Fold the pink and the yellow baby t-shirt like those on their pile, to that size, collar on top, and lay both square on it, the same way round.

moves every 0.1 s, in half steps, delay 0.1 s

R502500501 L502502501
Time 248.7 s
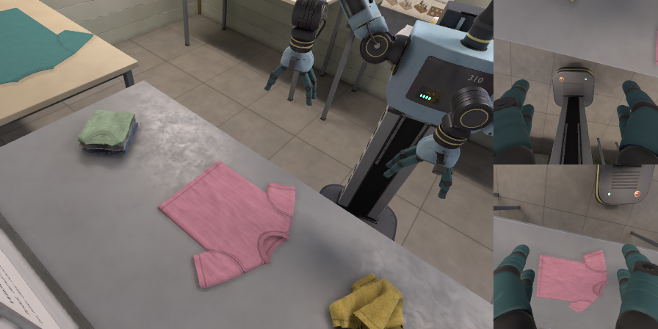C548 R544626446500600500590500456112t519434631i519566631m481566631r481434631e573559516 L621638378500600500410500544112t519566631i519434631m481434631r481566631e695594362

B501497499
B504491496
B509481493
B514472489
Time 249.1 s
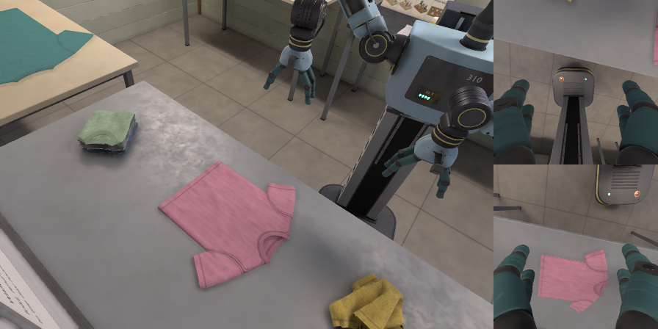C548 R542625447500600500590500455112t519434631i519566631m481566631r481434631e571559516 L619638379500600500410500544112t519566631i519434631m481434631r481566631e693594362

B519462485
B522455481
R499504502 B525448479
B527443478
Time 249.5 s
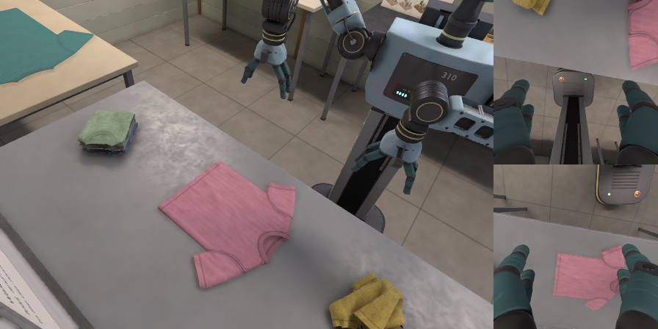C548 R523626453500600500587500451112t519434631i519566631m481566631r481434631e557559520 L596638381500600500412500548112t519566631i519434631m481434631r481566631e673594362

B528439476
B529437475
B530436474
B530437475
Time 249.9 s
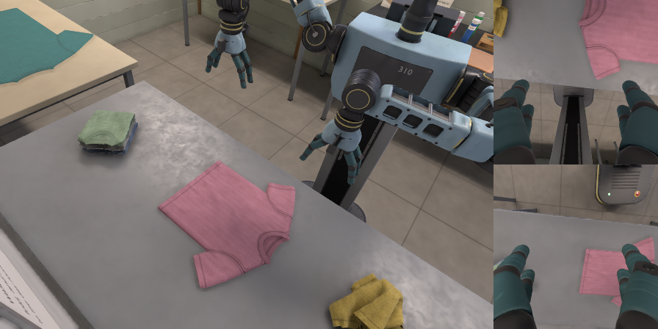C548 R494626464500600500584500446112t519434631i519566631m481566631r481434631e534559528 L562638388500600500416500554112t519566631i519434631m481434631r481566631e638594362

B528439476
B526444478
B524449480
B521456482
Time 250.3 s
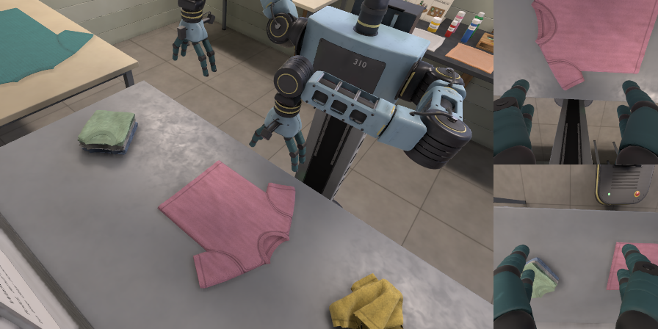C548 R467626476501600500580499440112t519434631i519566631m481566631r481434631e511559538 L530638396501600500420500560112t519566631i519434631m481434631r481566631e603594366

B517464485
L506500499 B513473489
B509483493
B504492497
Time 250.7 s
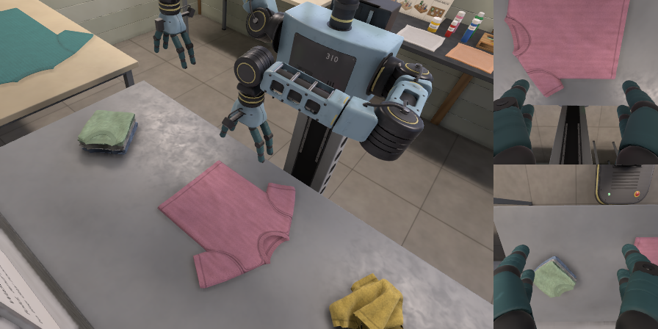C548 R452626485501600500578499437112t519434631i519566631m481566631r481434631e497559546 L512638402501600500422500563112t519566631i519434631m481434631r481566631e582594369

hold
hold
hold
hold
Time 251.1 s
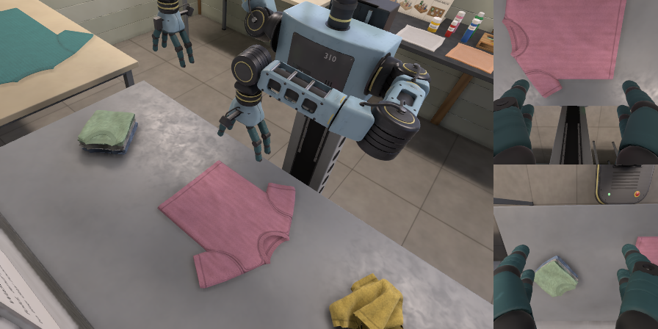C548 R452626485500600500577500437112t519434631i519566631m481566631r481434631e495559547 L511638402500600500422500563112t519566631i519434631m481434631r481566631e579594369

hold
hold
hold
Re492514509
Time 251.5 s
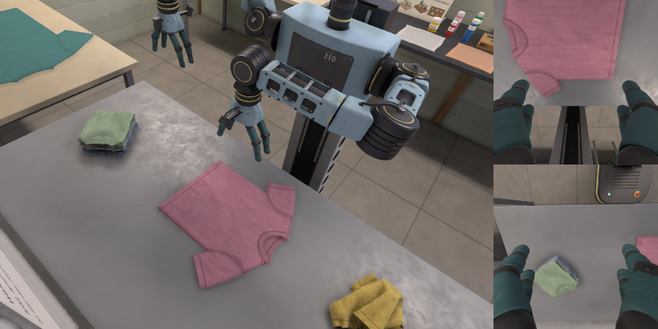C548 R451626485500600500577500437112t519434631i519566631m481566631r481434631e495559546 L511638402500600500422500563112t519566631i519434631m481434631r481566631e579594369

Re474546525
Re456578539
Re443602541
Re438612535
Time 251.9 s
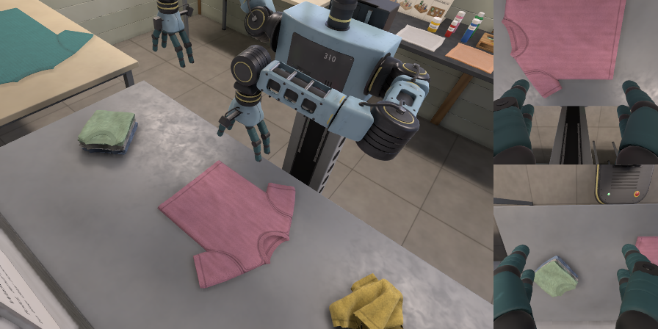C548 R451626485501600500577499437112t519434631i519566631m481566631r481434631e492564549 L511638402500600500422500563112t519566631i519434631m481434631r481566631e579594369

Re440614523
Re445610514
Re451600504
Re455588495
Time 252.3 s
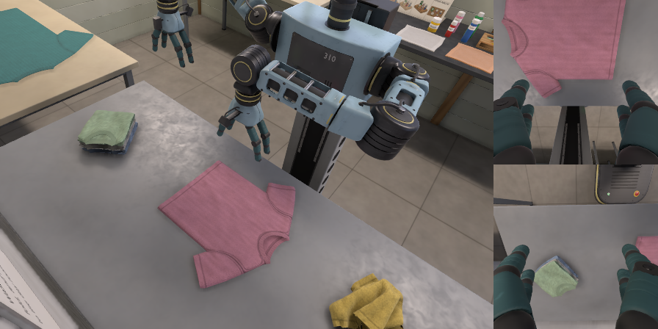C548 R451626485501600499577499437112t519434631i519566631m481566631r481434631e484581554 L511638402500600500422500563112t519566631i519434631m481434631r481566631e579594369

Re462578493
Re468568489
Re473558489
Re476552488
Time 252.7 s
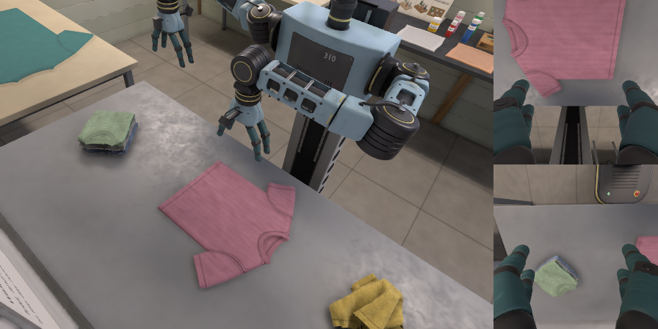C548 R451626485501600500577499437112t519434631i519566631m481566631r481434631e478593554 L511638402500600500422500563112t519566631i519434631m481434631r481566631e579594369

Rt500502500i500498500m500498500r500502500e479544488 Lt500498500i500502500m500502500r500497500
R504502495500498500500t500512500i500488500m500488500r500512500 L503502497500498500500t500488500i500512500m500512500r500488500
R504504488500496500500 L503504493500496500500t500488500i500512500m500512500r500488500
R506510474500490500500t500511500i500489500m500489500r500511500 L504508485500490500500t500489500i500511500m500511500r500489500
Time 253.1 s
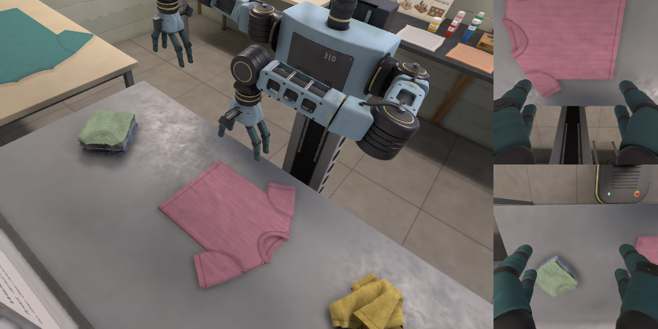C548 R451626485500600500578499437102t519441632i519560632m481560632r481440632e475600552 L511638402500600500422500563103t519559632i519440632m481440632r481560632e579594369

R507514457500484500500t500511499i500490499m500490499r500510499 L506510477500484500500t500489500i500511500m500511500r500489500
R509520438500476500500t500511500i500489500m500489500r500511500 L508514465500476500500t500489500i500511500m500511500r500489500
R512526422500470500500t500511500i500489500m500489500r500511500 L510518456500470500500t500489500i500511500m500511500r500489500
R515532409499466502500t500512500i500488500m500488500r500512500 L512522448500466500500t500489500i500511500m500511500r500489500
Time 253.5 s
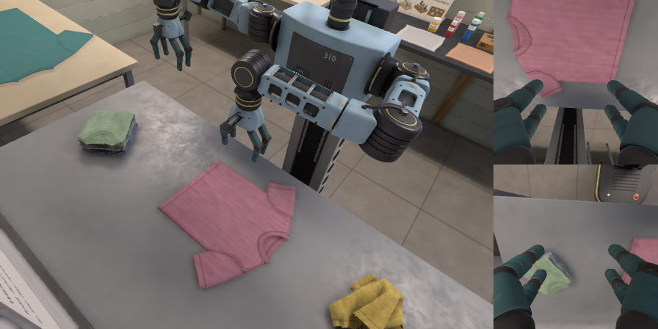C548 R452628478501600500583500444076t519455631i519547631m481547631r481453631e471601548 L511639398500600500417500556076t519545631i519453632m481453632r481547631e580594368

R516536397499462502500t500512500i500489500m500489500r500511500 L511524442499462502500t500489500i500511500m500511500r500489500
R517540387499458502500t500512500i500489500m500489500r500511500 L512526438499458502500t500489500i500511500m500511500r500489500
R519542381499454502500t500505500i500489500m500489500r500511500e449506402 L512528435499454502500t500495500i500511500m500511500r500489500
R519546379499452502500t500504500i500495500m500495500r500505500e452508394 L513530430500452500500t500495500i500505500m500505500r500495500
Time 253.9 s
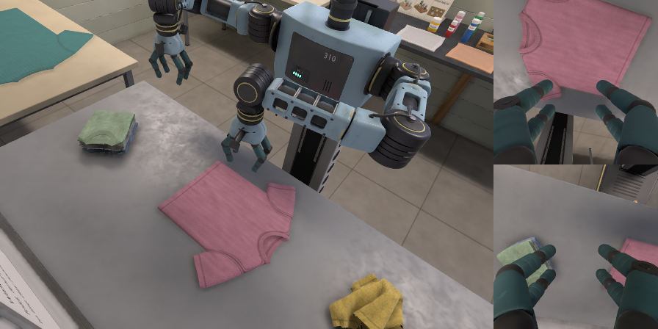C548 R454633463500600501592500461049t519469631i519534631m481534631r481466631e463602537 L513643389500600500408500538050t519532631i519465632m481465632r481534632e584596366

R520546377499450502500e459504392 L514532432500450500500t500498499i500503499m500503499
R519548381499450502500t500513497i500483496m500483496r500517496e465510394 L514534432500452500500t500485497i500519495m500519495r500481495
R519548384497450500500t500503499i500494499m500494499r500506499 L513534433499452502500t500496499i500506499m500506499r500493499
R517548393497454500500t500498500i500501500m500501500r500499500 L511534439499454502500t500502500i500499500m500499500r500501500
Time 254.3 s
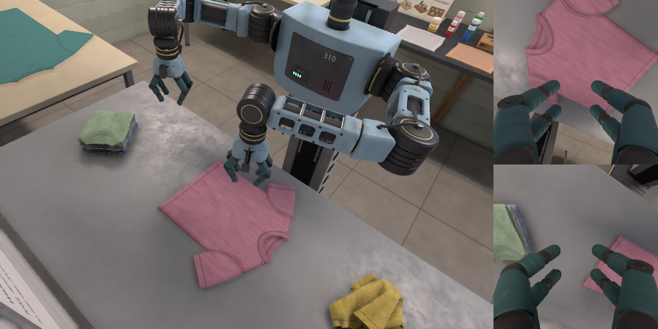C548 R457640445500600501599500486031t519477630i519524630m481524630r481476630e456603521 L514648379500600500401500514030t519523630i519477630m481477630r481523630e589598364

R517548400497456500500i500506501m500506501r500494501 L511534445500456500500i500493502m500493502
R516546410499458502500 L511536452500460500500t500504501
R514548419499460502500 L509536454500460500500
R515552425499460502500 L511540455500460500500r500501500
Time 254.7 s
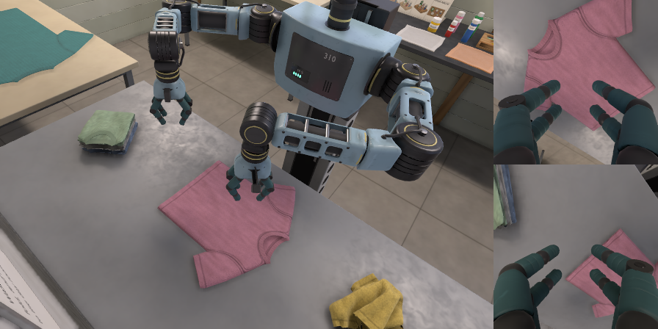C548 R459648430500600501600500510039t519472631i519527631m481527631r481473631e454605506 L516653370500600501400500491039t519528631i519473631m481473631r481528631e592600363

R515556425497460500500 L510546456500460500500
R515562425497458500500 L510552456500460500500
R515566425497458500500 L510556456497458500500
R514568426499456502500 L510558456497456500500
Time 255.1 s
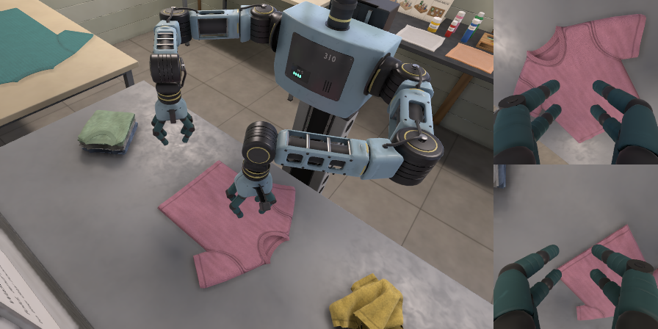C548 R461656418500600501595500530040t519472631i519527631m481527631r481473631e454608495 L517659364500600501405500470040t519528631i519472631m481472631r481528631e594603362

R515572427499456502500 L508560458499456502500
R514572429499456502500 L508560458500456500500
R514572432499458502500 L509562461500458500500
R515570435497460500500 L507560462500460500500
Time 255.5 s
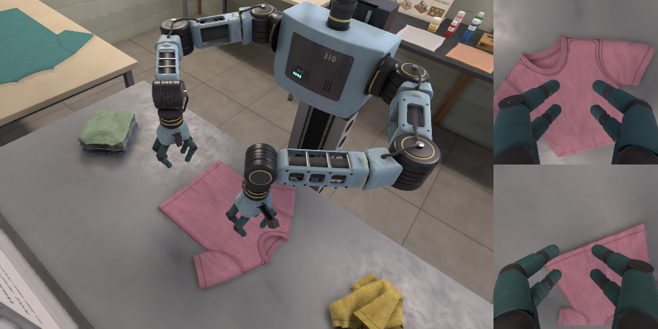C548 R464666407500600501586499551040t519472631i519527631m481527631r481473631e457612484 L518668357500600500414500449040t519528631i519472631m481472631r481528631e595607362

R512566438497462500500 L508560465499462502500
R511562445497464500500 L506554467499466502500
R510556449499468502500 L507552469499468502500
R510550456499472502500 L506544474500472500500
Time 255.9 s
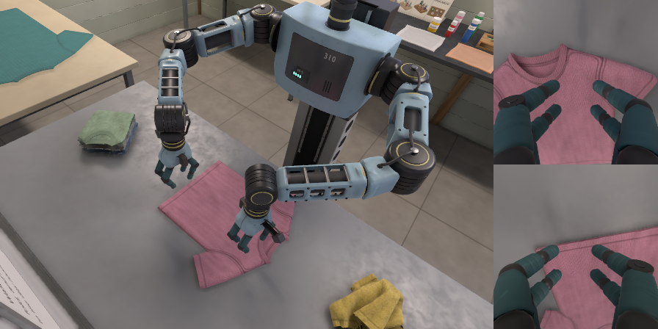C548 R466676397500600501574499567040t519472631i519527631m481527631r481473631e461616474 L519677351500600500426500433040t519528631i519472631m481472631r481528631e595611362

R507544462499476502500 L506540479500476500500
R507534472499482502500 L505530484498482499500
R504524480497486500500 L504522488498486499500
R503516490 L502514494
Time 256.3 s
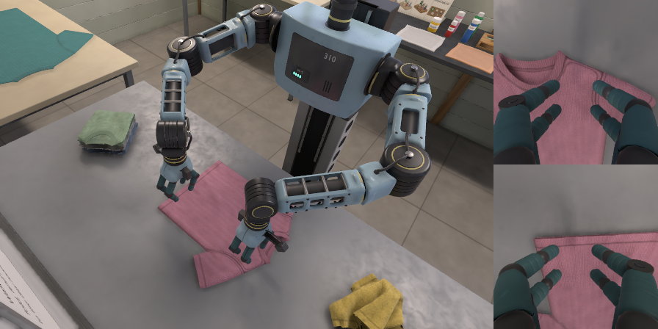C548 R467683391500600501565500576040t519472631i519527631m481527631r481473631e465619468 L520683348500600500435500424040t519528631i519472631m481472631r481528631e594614363

R501508496
L500504500499498502500
hold
hold
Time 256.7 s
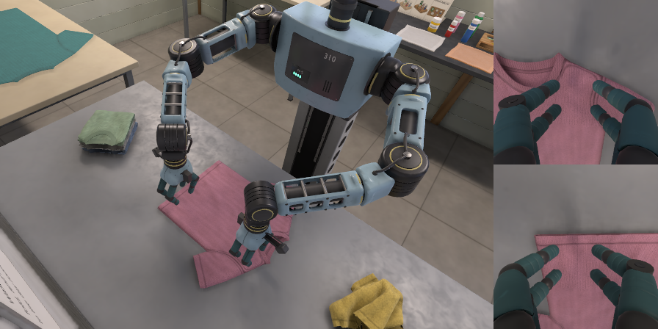C548 R467684390500600500563500578040t519472631i519527631m481527631r481473631e466619466 L520684347500600500437500422040t519528631i519472631m481472631r481528631e594614363

hold
hold
R502502501
L503500503
R503502503
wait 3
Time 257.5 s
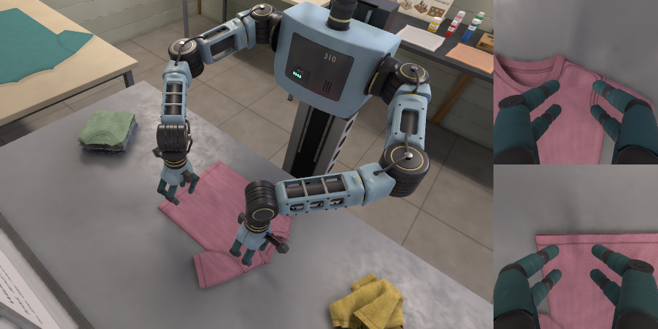C548 R467684390500600500563500578040t519472631i519527631m481527631r481473631e466619466 L520684347500600500437500422040t519528631i519472631m481472631r481528631e594614363

R500508503 L500508503
R500514503 L501514506
R500524503 L501524506
R500530503502498501500 L499530507501500498500
R502530504 L498530506
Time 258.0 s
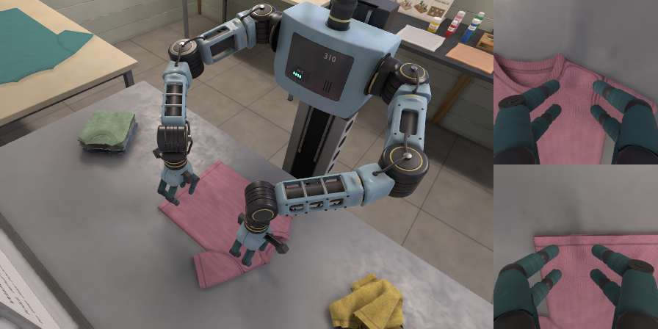C548 R467685390500600500563500578040t519472631i519527631m481527631r481473631e466620467 L520686348500600500437500422040t519528631i519472631m481472631r481528631e594615363

R502526504 L498526506
R502518504500500500500 L499518504
hold
hold
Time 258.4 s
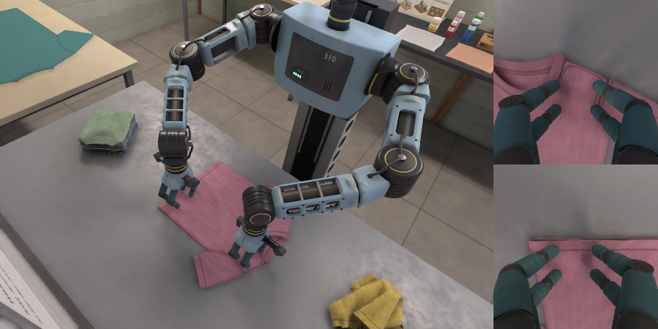C548 R467689391499600500563500578040t519472631i519527631m481527631r481473631e467622466 L520690348500600500437501422040t519528631i519472631m481472631r481528631e592617364

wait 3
R502502501 L502502501
R502504501 L502504501
R500508500 L502508501
R500508500 L502508501
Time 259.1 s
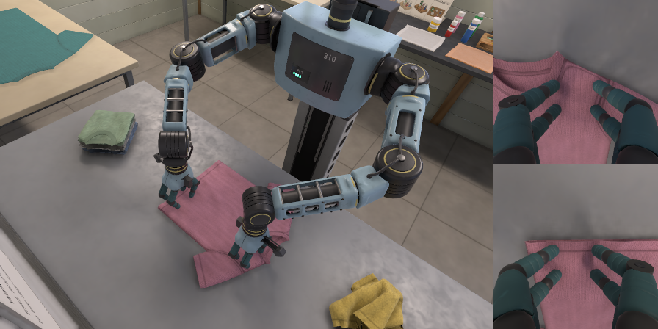C548 R467690391500600500563500578040t519472631i519527631m481527631r481473631e467622466 L520690348500600500437501422040t519528631i519472631m481472631r481528631e592617364

R502510501 L502508501
R502508501 L502508501
R502510501 L502508501
R502508501 L500510503
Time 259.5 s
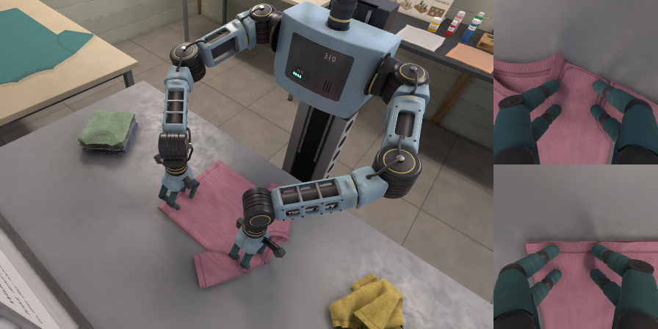C548 R467691391500600500563500578040t519472631i519527631m481527631r481472631e467622466 L520691348500600500437501422040t519528631i519472631m481472631r481528631e592618364

R502510501 L500510503
L502510501
L502510501i500499500m500499500
Ri500501501m500501501
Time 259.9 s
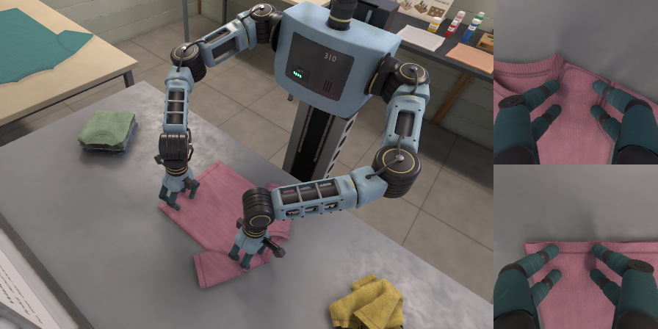C548 R467692391500600500563500578039t519472631i519527631m481527631r481472631e467623466 L520692348500600500437500422039t519528631i519473631m481473631r481528631e592618364

Rt500500501i500502501m500502501
Rr500499501 Lt500499500
hold
Li500498500m500498500
Rt500506500i500496500m500496500r500505500 Lt500495500i500504500m500504500r500495500
Ri500495500m500495500
R500508503t500506500r500505500 L502508501t500495500
Rt500506500i500495500m500495500r500505500 Lt500495500i500504500m500505500r500496500
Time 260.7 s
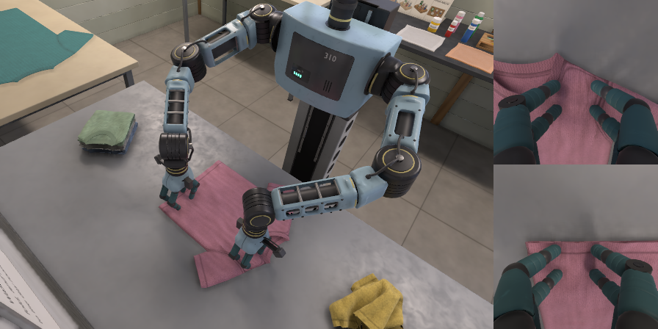C548 R467692391499600500563500578034t519475631i519526631m481525631r481475631e467623466 L520692348500600500437500422035t519525631i519474631m481474631r481526631e592618364

R499506502t500506500i500495500m500495500r500505500 Lt500495500i500504500r500496500
Rt500506500i500495500m500495500r500505500 L500506500t500495500i500504500m500504500r500496500
Rt500506500i500495500m500495500r500505500 Lt500495500i500504500m500504500r500496500
Rt500506500i500495500m500495500r500505500 Lt500495500i500504500m500504500r500496500
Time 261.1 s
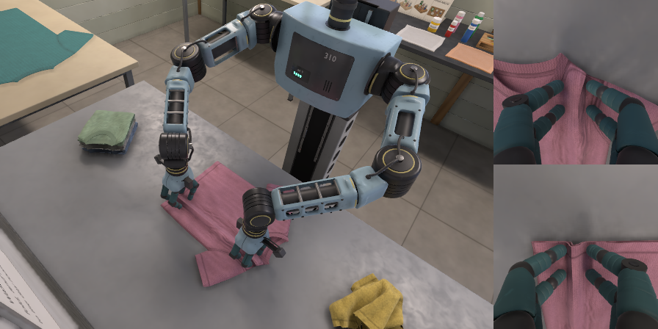C548 R467692391500600500563500578022t519482631i519520631m481520631r481480631e467623466 L520692348500600500437500422025t519520631i519478631m481478631r481522631e592618364

Rt500505500i500495500m500495500r500505500 L502508501t500495500i500504500m500504500r500496500
R500508503t500505500i500495500m500495500r500505500 Lt500495500i500499500m500504500r500501500
Rt500505500i500495500m500495500r500505500 Lt500496500m500504500
Rt500505500i500495500m500495500r500505500 L502506501t500496500m500504500
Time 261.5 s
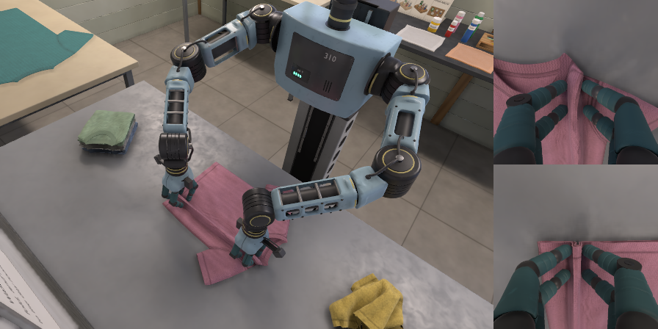C548 R467692391500600500563500578010t519489631i519515631m481515631r481485631e467623466 L520692348500600500437500422016t519514631i519482631m481482631r481518630e592618364

R500506500t500505500i500495500m500496500r500505500 Lt500496501i500498501m500499501r500502501
Rt500505500i500495500m500496500r500505500 L502508501t500496501
Rt500505500i500495500m500495500r500505500 Lt500495500
R500508503t500501499i500499499r500505500 L502508501t500494500m500498500
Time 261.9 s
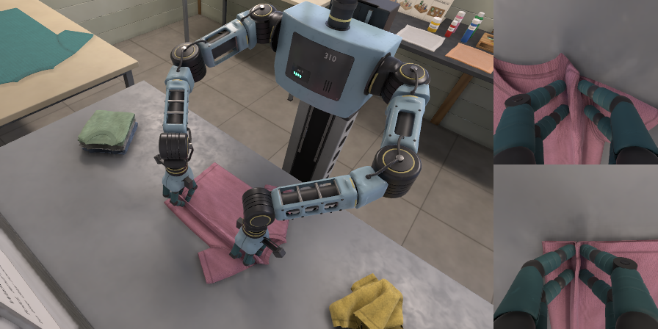C548 R467692391499600500563500578003t519493632i519512632m481511631r481491631e467622466 L520692348500600500437500422013t518509631i519480631m481484631r481519631e592618364

Rt500500499m500494500r500506500 Lt500494500
R500508503m500493499r500507499 Lt500495500
Rt500509496i500487495m500487494r500513494 Lt500492496i500513496m500513496r500487496
Rt500524485i500464477m500465475r500535474 Lt500478485i500537480m500537479r500464480
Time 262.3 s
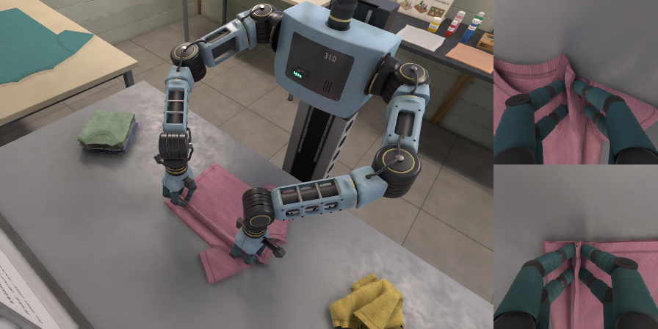C548 R467691391500600500563500578004t519493631i519513631m481510633r481492633e467622466 L520692348500600500437500422006t518503631i519480631m481483631r481519631e592618364

Rt500535472i500452455m500452451r500548450 Lt501468471i500550458m500549457r500451459
R502506501t500538466i500450445m500450442r500549441 Lt501465467i500551451m500544454r500456456
Rr500549442
Rt500537467i500450446
L502508501
hold
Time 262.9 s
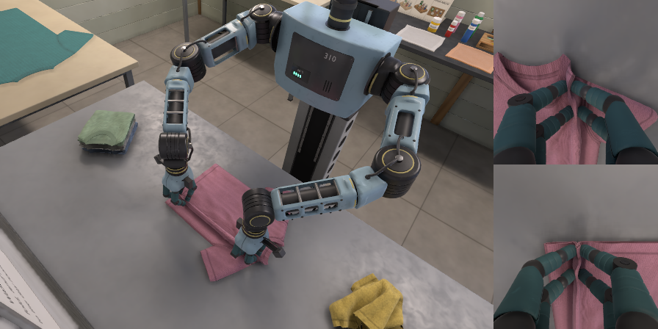C548 R467691391500600500563500578000t519495630i519511631m481509632r481493632e467623466 L520692348501600500437500422000t518500630i519484630m481492628r481508628e592618364

R499508502
hold
hold
R500506500
hold
hold
hold
R500508503
hold
hold
R500506500
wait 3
R500508503
hold
R500506503
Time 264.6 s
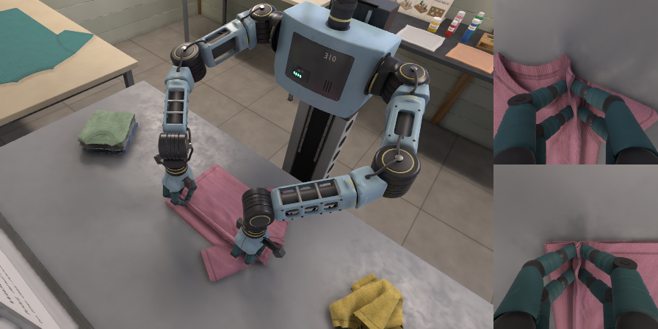C548 R467692391500600500563500578000t519495630i519511631m481509632r481493632e467623466 L520692348501600500437500422000t518500630i519484630m481492628r481508628e592618364

hold
hold
R500508500
hold
hold
L500506500
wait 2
R500502503 L502502501
R500498503 L502496501
R499488502 L500486500
R500476503 L500474500500500503500
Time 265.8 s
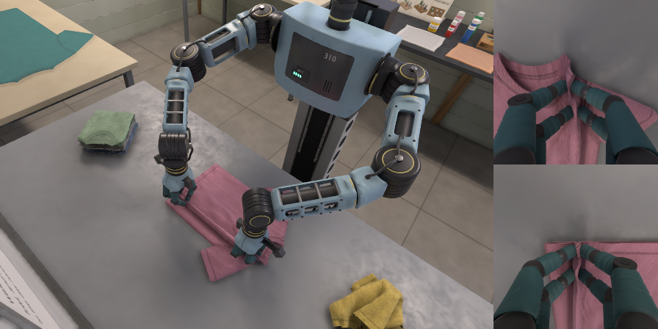C548 R467691391500600500563500578000t519495630i519511631m481509632r481493632e467622466 L520692348501600500437501422000t518500630i519484630m481492628r481508628e592618364

R500464503 L503464500
R500458503 L503456500
R500456503 L503454500
R499454502 L500452500
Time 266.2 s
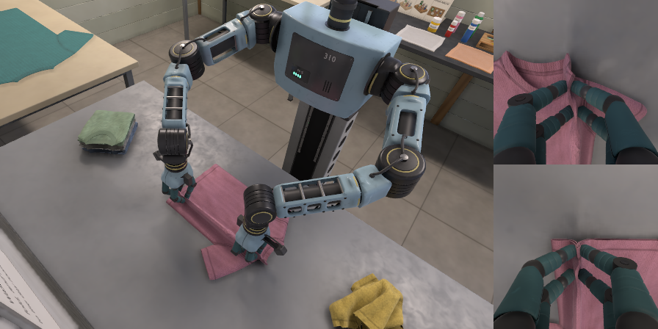C548 R467687391500600500563500578000t519495630i519511631m481509632r481493632e466621467 L520687348500600500437500422000t518500630i519484630m481492628r481508628e593616363

R499454502 L500452500
R499452502 L500452500499500502500
R500450500499500502500 L501450498497500503500
R500448500 L501448498
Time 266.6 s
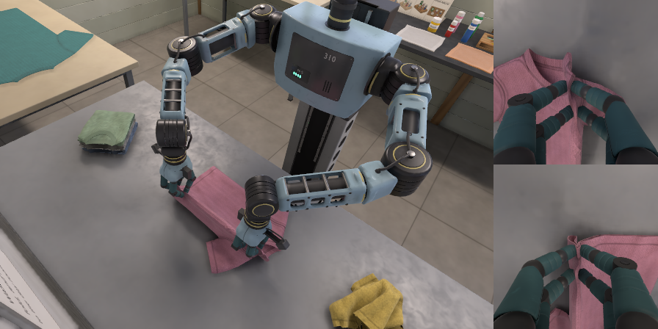C548 R467680391500600500563500578000t519495630i519511631m481509632r481493632e465618467 L520680348499600500437500422000t518500630i519484630m481492628r481508628e594613362

R500446500496500502500 L501444498495500503500
R498444499495500503500 L500444500495500503500
R498442499493500505500 L500442497493500505500
R498440499493500505500 L498442499493500505500
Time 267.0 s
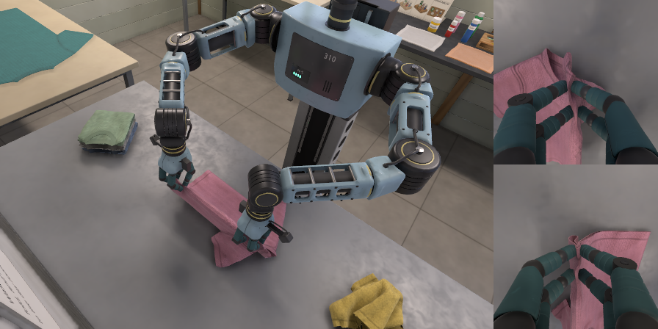C548 R467672391499600498563502578000t519495630i519511631m481509632r481493632e464614468 L520671347497600498437497422000t518501630i519484630m481492628r481508628e596609362

R497440497492500507500 L498440496493500505500
R497440497492500507500 L497440497493500505500
R495442496492500507500 L498440496492500507500
R497444497492500507500 L498442496492500507500
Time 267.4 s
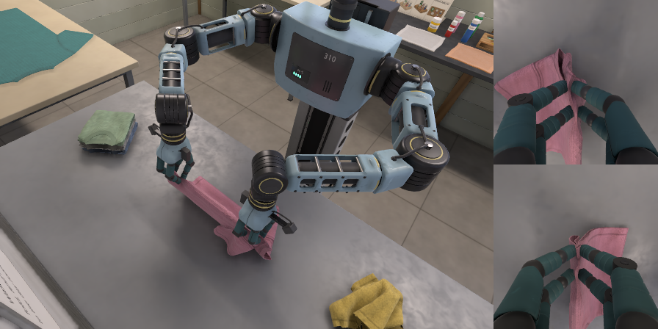C548 R466662390496600494563507578000t519495630i519511631m481509632r481493632e462610469 L519662347495600495437493423000t518501630i519484630m481492628r481509628e598606361

R497444495492500507500 L498446496492500507500
R497448495494500508500 L497448495492500507500
R495450493494500508500 L495450493492500507500
R492450491492500507500 L492450491492500507500
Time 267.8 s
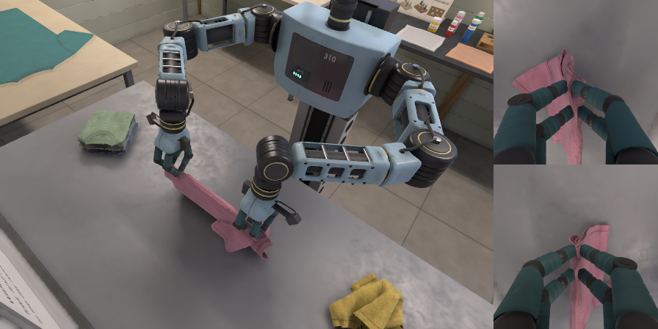C548 R465654389492599490562512577000t519495630i519511631m481509632r481493632e462607470 L519654346492599490437487423000t518501630i519484630m481493628r481509628e599602361

R489450486492500507500 L490450487492500507500
R484450482491500508500 L487450481491500508500i500550452
R480450476491500508500 L480448476491500508500
R477448474490500510500 L477448471490500510500
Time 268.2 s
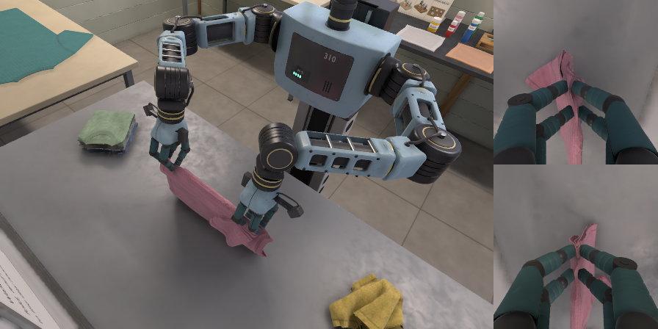C548 R464646387489598487562517577000t519495630i519511631m481509632r481493632e462604469 L517646344488598486438482424000t518501630i519484630m481493628r481509628e599599361

R473448470488500508500 L474448469490498510500
R471450466487500510500 L472448465490498510500
R471450463487500510500m500451443 L471450463487500510500
R469452462488500511500 L469450462487500510500
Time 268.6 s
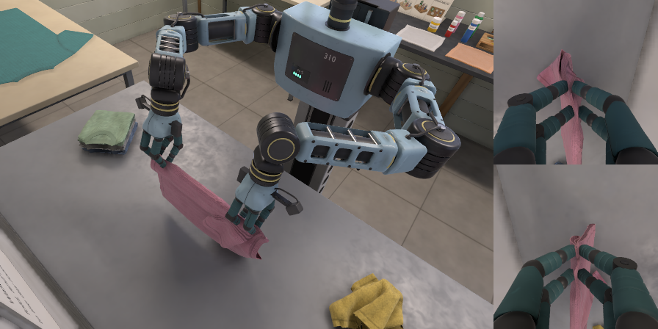C548 R460638382485597481561524576000t519495630i519511631m481509632r481493632e463600467 L513638339484597482439476424000t518501630i519484630m481493628r481509628e597596362

R469452462488500511500 L469452462487500510500
R468454464488500511500 L469454462488500511500r500457456
R468456464490500510500 L469456462488500511500
R469460465488502508500 L471460463490500510500
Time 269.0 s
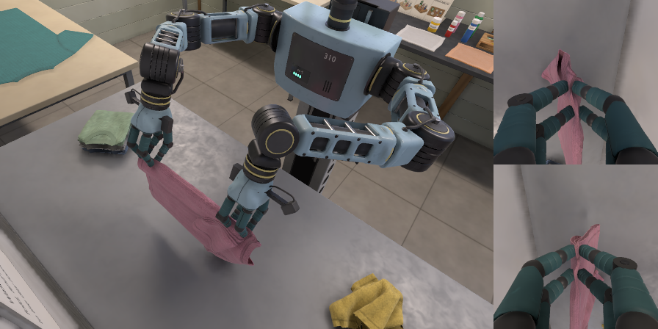C548 R455631376480595476559532574000t518495630i519511631m481509632r481493632e466597464 L508631333479595476440468426000t518501630i519485630m481493628r481509628e593593363

R472464467491500508500 L474464466489500507500
R474468469491500508500 L476468470491500508500
R477472474491500508500 L479472475492500507500
R481478479 L482476478492498507500
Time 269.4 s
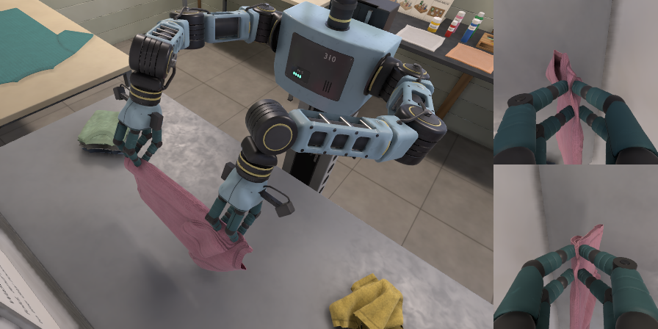C548 R450625370476593471558537572000t518495631i519511630m481509632r481493632e469594460 L503625327475593471442462428000t518501630i519485629m481493628r481509628e588591365

R487482484493500505500 L487482484
R490488490 L490488490495500503500
L495494493
hold
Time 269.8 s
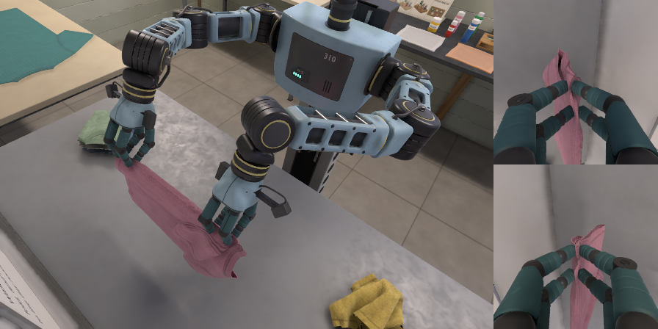C548 R447622367474591468557541571000t518495631i519511630m481509632r481493632e471592458 L501621324473591468443459429000t518501630i519485629m481493628r481509628e585590367

R500500500
hold
hold
hold
